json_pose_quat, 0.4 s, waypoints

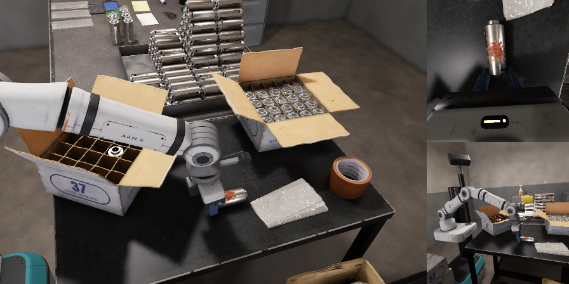R 170 735 820, -9 17 -98, 100 1 -9, 37. Camera 659 524 1498, -68 29 -67, 33 94 6
{"arm": {"position": [0.170, 0.735, 0.820], "rotation": [0.092, -0.705, -0.703, -0.029], "gripper": 0.037}}

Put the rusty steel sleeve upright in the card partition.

{"arm": {"position": [0.171, 0.754, 0.880], "rotation": [0.113, -0.669, -0.731, -0.070], "gripper": 0.035}}
